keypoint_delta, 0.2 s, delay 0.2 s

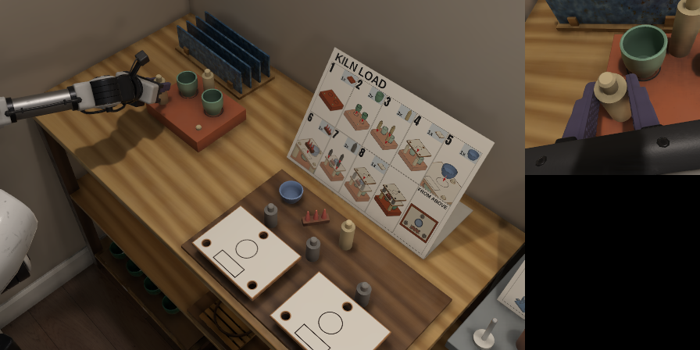R -277 1055 1192, 39 55 74, 88 0 -47, 29. Base. Camera 1154, -1 77 64, 100 1 0

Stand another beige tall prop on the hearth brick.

R500500501487502505513502491 B500500500
